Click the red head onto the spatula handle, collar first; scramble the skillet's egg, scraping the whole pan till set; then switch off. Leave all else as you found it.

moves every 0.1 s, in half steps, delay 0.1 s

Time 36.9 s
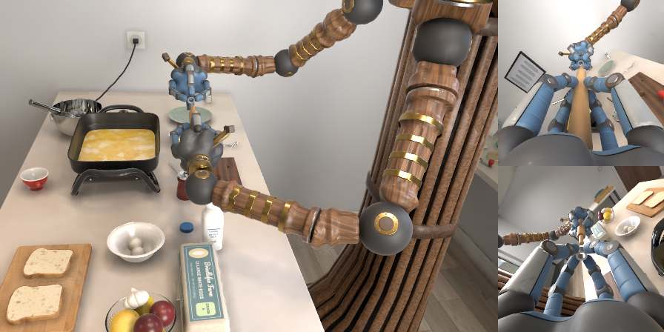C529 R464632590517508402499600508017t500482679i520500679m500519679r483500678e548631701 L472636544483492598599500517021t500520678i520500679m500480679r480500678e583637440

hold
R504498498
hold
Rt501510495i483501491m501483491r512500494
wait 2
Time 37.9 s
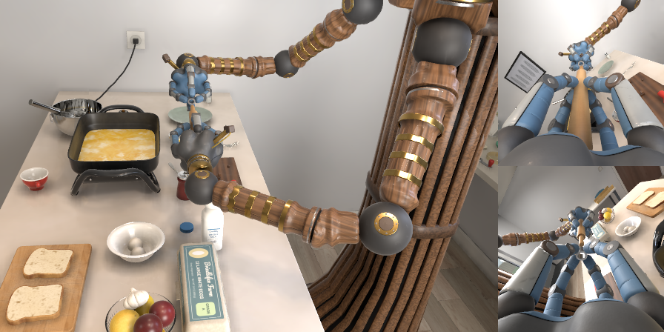C529 R465633588517508402498600508017t500482679i520500679m500519679r483500678e548632700 L472636544483492598599500517021t500520678i520500679m500480679r480500678e583637440

R508502473
R507500478
R506500482
R507500480
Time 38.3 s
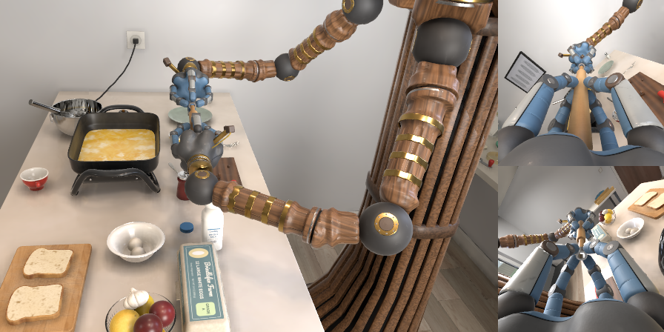C529 R466634582516507402499600507017t500482679i520500679m500519679r483500678e549634697 L472636544483492598599500517021t500520678i520500679m500480679r480500678e583637440

R507500475
R507500468e486500489
R510500465e486500489
R510500467e488502486
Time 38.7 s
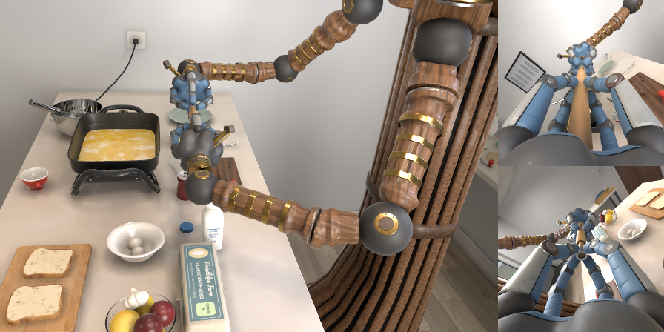C529 R467634576516507402499600507017t500482679i520500679m500519679r483500678e547635696 L472636544483492598599500517021t500520678i520500679m500480679r480500678e583637440

R508500473e490504487
R507500478e490504490
Re492502491
R502498497
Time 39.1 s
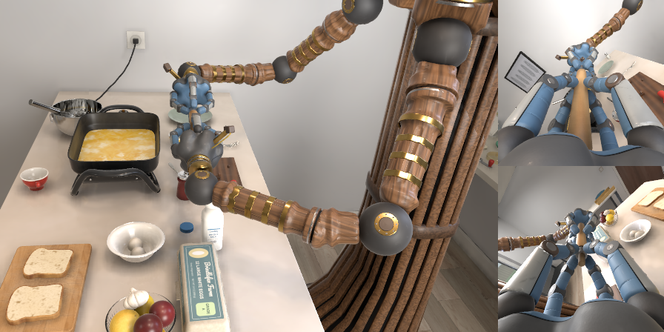C529 R468634570516507402499600507017t500482679i520500679m500519679r483500678e546636694 L472636543483492598599500517021t500520678i520500679m500480679r480500678e583637440

Lm502520488
hold
Rt501508496i487501493m501487493r509499495
Rt500503499i495500498m500496498r503500499
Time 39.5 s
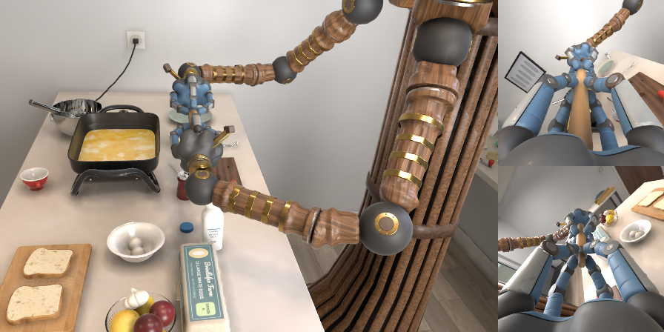C529 R468634570516507402499600507017t500482679i520500679m500519679r483500678e546636693 L472636543483492598599500517021t500520678i520500679m500480678r480500678e583637440

Rt500499500i501500500m500501500r499500500
Rt500499500i501500500m500501500r499500500
Rt500498499i502500499m500501499r498500499
Rt500498499i502500499m500502499r498500499
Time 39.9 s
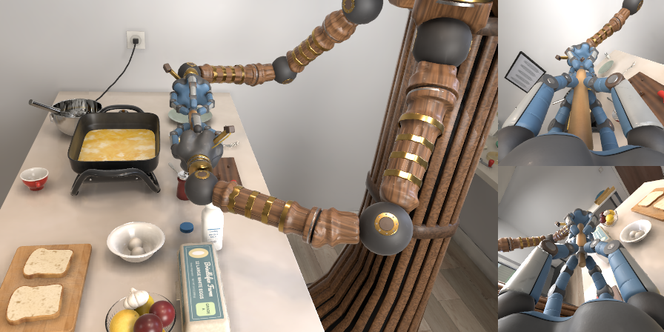C529 R468634570516507402499600507021t500480679i522500680m500521680r481500679e546636693 L472636543483492598599500517021t500520678i520500679m500480678r480500678e583637440

Rt500494500i505500500m500506500r495500500
Rt500490500i510500500m500511500r489500501
Rt500486500i514500500m500515500r484500501
Rt500484500i517500500m500517500r482500501
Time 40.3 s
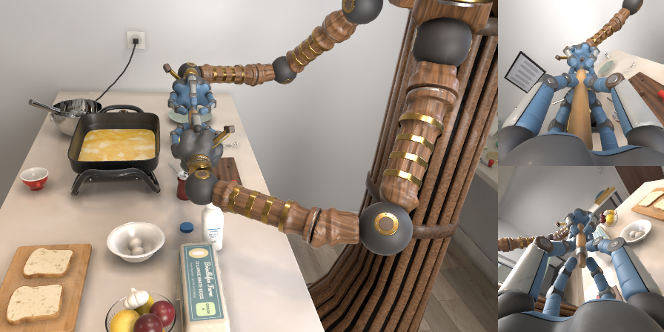C529 R468634570516507402499600507037t500471679i529500679m500528679r473500678e546636693 L472636544483492598599500517021t500520678i520500679m500480678r480500678e583637440

Rt500483500i518500500m500517500r481500500
Rt500483500i518500500m500518500r482500500
Rt500483500i517500500m500517500r482500500
Rt500489500m500512500r488500500
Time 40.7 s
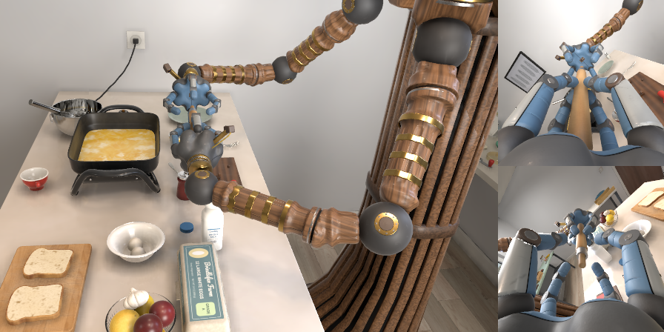C529 R468634570516507402499600507081t500449679i550500679m500550679r450500679e546636693 L472636544483492598599500517021t500520678i520500679m500480678r480500678e583637440

hold
hold
R503498502
R500498513
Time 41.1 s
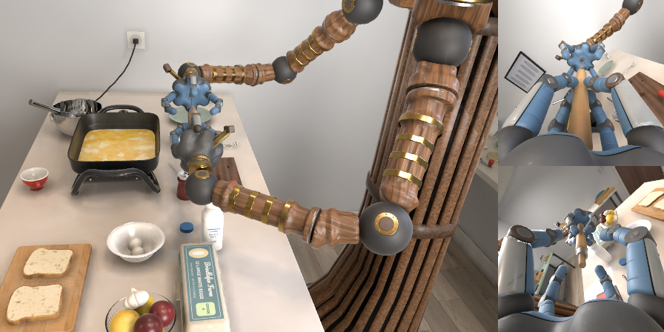C529 R468634570516507402499600507098t500441679i559500679m500558679r441500679e546636693 L472636543483492598599500517021t500520678i520500679m500480678r480500678e583637440

R498496529
R497496550
R496500568502502504500e513486525
R508518565513508513500
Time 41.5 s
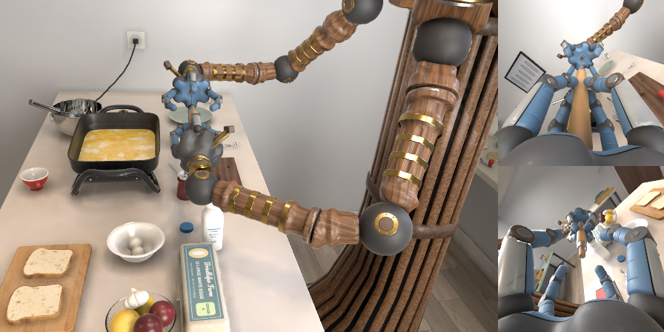C529 R467634578515507401499600507098t500441679i559500679m500559679r441500679e548635695 L472636543483492598599500517021t500520678i520500679m500480678r480500678e583637440

R528540549524514521500
R547562534538518532500
R559578525551522539500
R556570515552516537500e550452566
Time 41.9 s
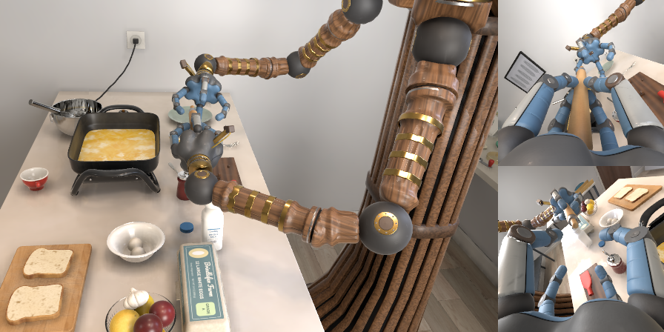C529 R473646588500531405482593530098t500441679i559500679m500559679r441500679e561633706 L472636544483492598599500517021t500520678i520500679m500480678r480500678e583637440

R548556507550506531500
R542554502549502525500
R541554496553498523500
R548558487561488522500
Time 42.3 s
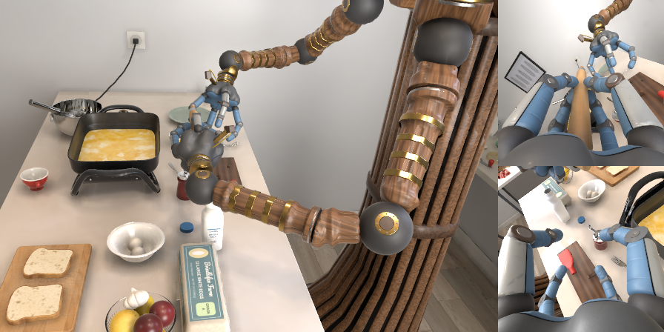C529 R483661590484562423465569563098t500441679i559500679m500559679r441500679e568622718 L472636544483492598599500517021t500520678i520500679m500480678r480500678e582637440

R551560479568480520500
R542554474563474513500e390500446
R534544473554472506500e410538421 Lt500488494i482499491r517497491
R535540471549470502500e418546409
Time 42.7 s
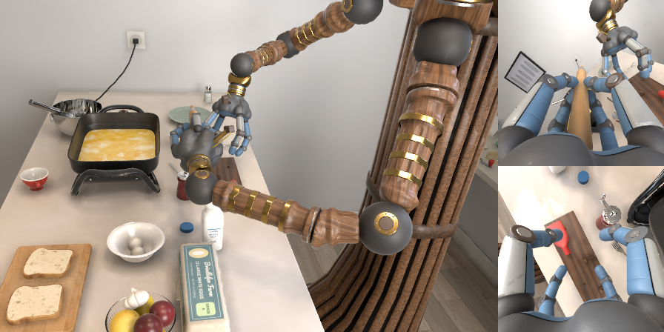C529 R492675587485588456447530579098t500441679i559500679m500559679r441500679e549615714 L472636544483492598599500517021t500520678i520500679m500480678r480500678e582637440

R534538468546468500500e404518408
R531536466542464494500
R530536465540462490500
R527530468533468490500
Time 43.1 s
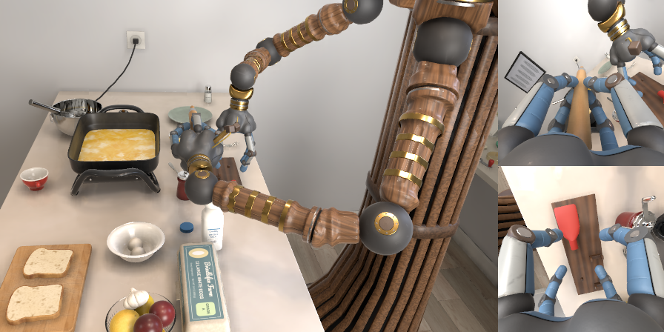C529 R499684581494599485427506568098t500441679i559500679m500559679r441500679e529619696 L472636544483492598599500517021t500520678i521500679m500480679r480499678e583637440

R523522477525476494500
R515512487515486497500
hold
hold
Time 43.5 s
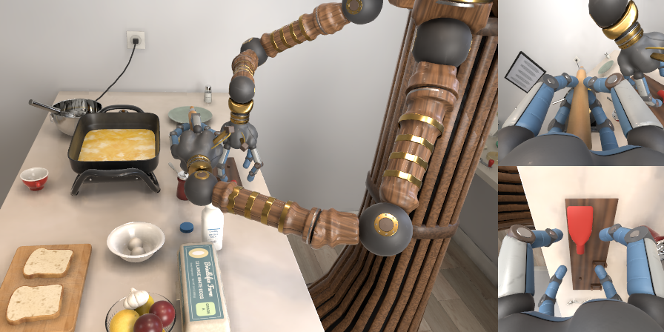C529 R503688577500600501418499557098t500441679i559500679m500559679r441500679e515616680 L472636543483492598599500517021t500520678i521500679m500480679r480499678e583637440

hold
hold
hold
hold
R502500501
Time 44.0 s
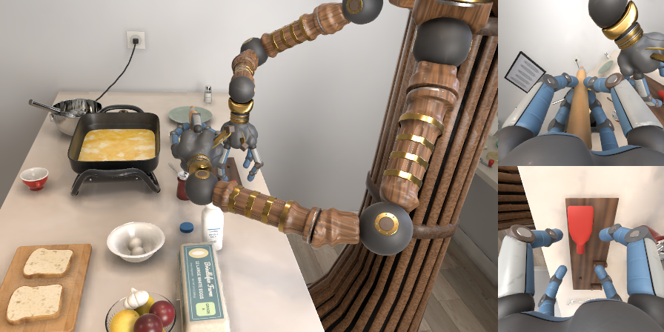C529 R503688577500600500418500557098t500441679i559500679m500559679r441500679e515616680 L472636543483492598599500517021t500520678i521500679m500480679r480499678e583637440

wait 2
R502500501
R502510501
R502520504
R502534504
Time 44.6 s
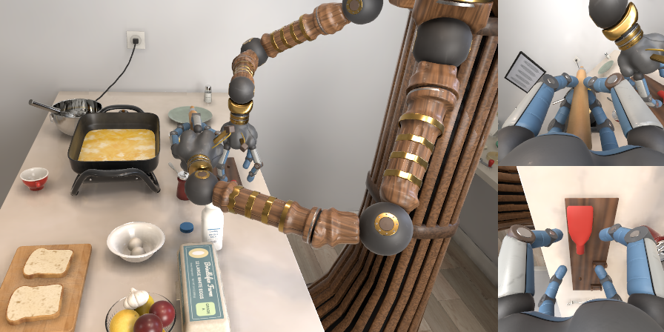C529 R503689577500600500418500557098t500441679i559500679m500559679r441500679e515617680 L472636543483492598599500517021t500520678i521500679m500480679r480499678e583637440

R503544502e507512498
R503542502e505510496 Lt500488493i481498490r517499491
R503536502e507510498
R502530501e507510498
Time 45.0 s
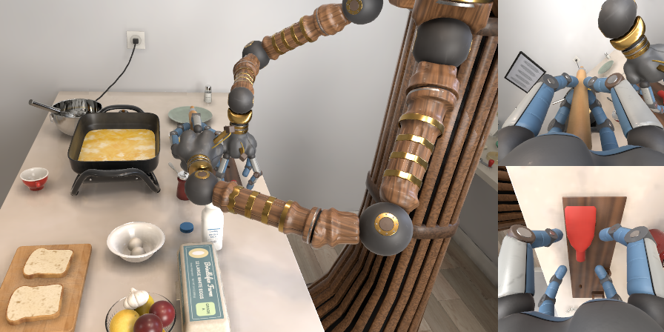C529 R503698577500600500418500557098t500441679i559500679m500559679r441500679e517620680 L472636543483492598599500517021t500520678i521500679m500480679r480500678e583637439

R502524501e504508498
R502512501
hold
hold
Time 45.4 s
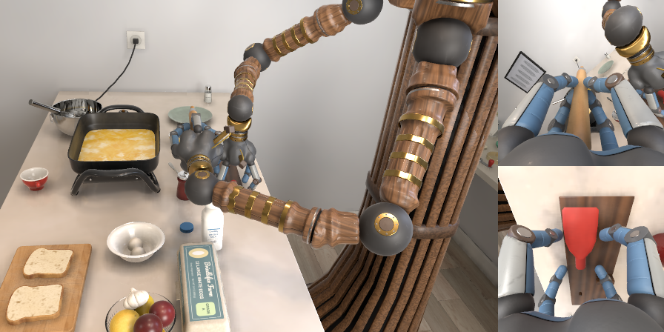C529 R503703577500600500418500557098t500441679i559500679m500559679r441500679e518621680 L472636543483492598599500517021t500520678i521500679m500480679r480500678e583637440

hold
hold
hold
R503498502
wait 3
Rt500505500i495500500m500495500r505500500
hold
Rt500505500i495500500m500495500r505500500
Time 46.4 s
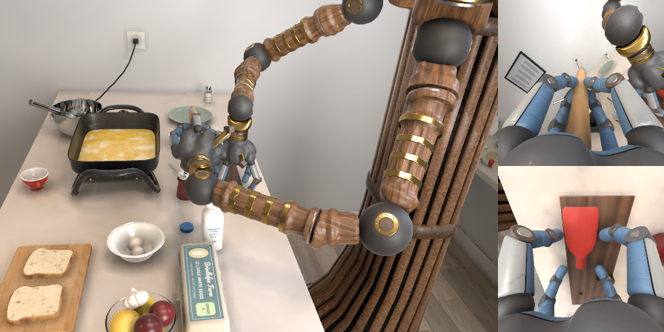C529 R503703578500600500418500557096t500442679i558500679m500558679r442500679e518621680 L472636543483492598599500517021t500520678i521500679m500480679r480500678e583637440

R503498500t500505500i495500500m500495500r505500500
Rt500505500i495500500m500495500r505500500
Rt500505500i495500500m500495500r505500500
Rt500499500i500499500m500495500r505500500
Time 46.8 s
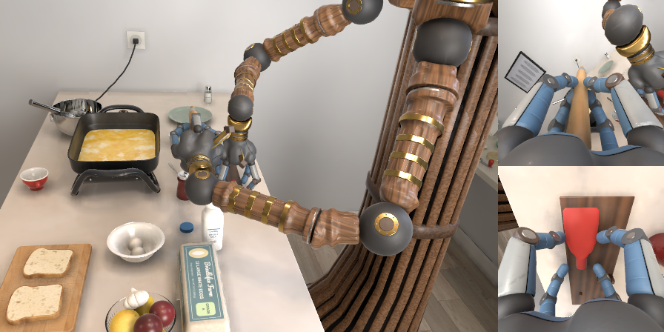C529 R503703577500600500418500557083t500449679i552501679m500551679r449500679e518621680 L472636543483492598599500517021t500520678i521500679m500480679r480500678e583637440

Ri501499500m500495500r505500500
Rm500495500r505500500
Rm500495500r505500500
Rm500495500r505500500
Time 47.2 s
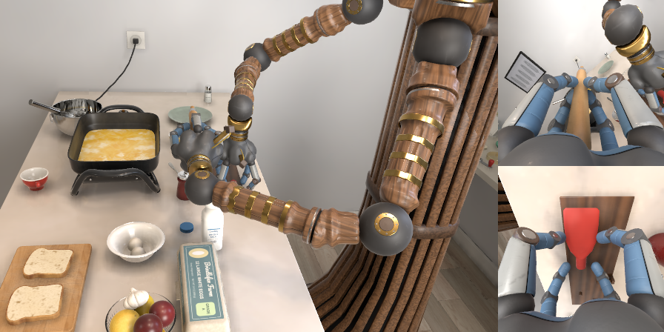C529 R503703577500600500418500557078t500448679i552501679m500545679r455500679e518621680 L472636543483492598599500517021t500520678i521500679m500480679r480500678e583637440

Rm500495500r505500500
Rm500495500r505500500
Rm500495500r505500500
Rm500495500r505500500
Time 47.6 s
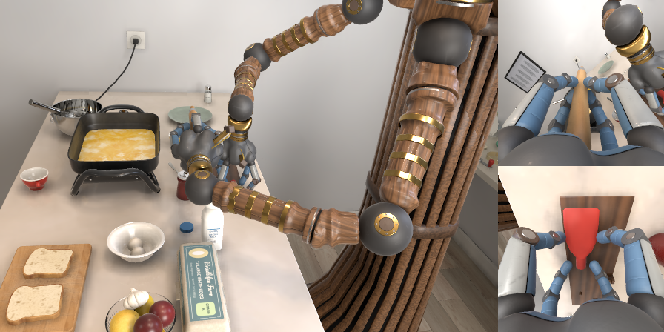C529 R503703577500600500418500557072t500448679i552501679m500539679r461500679e518621680 L472636543483492598599500517021t500520678i521500679m500480679r480500678e583637440

Rm500494500r505500500
Rm500494500r505500500
Rm500494500r505500500
Rm500494500r505500500
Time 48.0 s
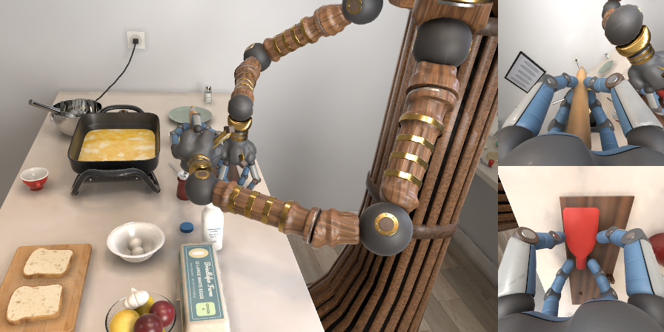C529 R503703577500600500418500557065t500448679i552501679m500533679r467500679e518621680 L472636543483492598599500517021t500520678i521500679m500480679r480500678e583637440

Rm500494500r505500500
Rm500494500r505500500
Rm500497500r505500500
Rt500501500i497500500m500497499r502500499
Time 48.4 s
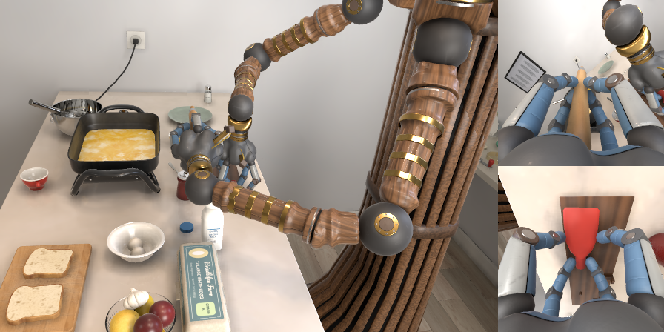C529 R503703577500600500418500557059t500448679i552500679m500526680r472499679e518621680 L472636543483492598599500517021t500520678i521500679m500480679r480500678e583637440

Rt500505499i493500498m500493496r506501497
R502500501t500508498i488500497m499488494r510501495
Rt500508497i488500496m499487493r512501494
Ri490499498
Ri492498498m498489495r510502495
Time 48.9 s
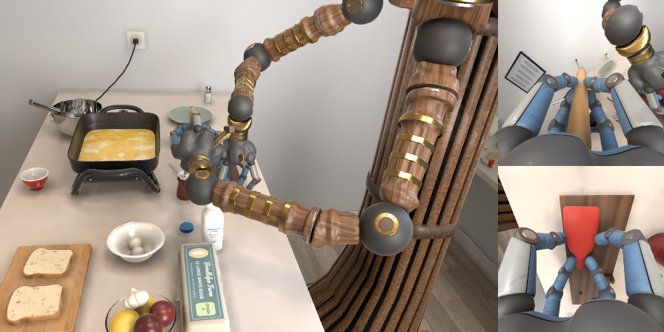C529 R503703577500600500418500557054t500450678i548501678m501524678r475498678e518621680 L472636543483492598599500517021t500520678i521500679m500480679r480500678e583637440

Rt500505499
Ri492498498r510503495
Rm497490495
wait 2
R502488501i492498498r509504495
R502474501
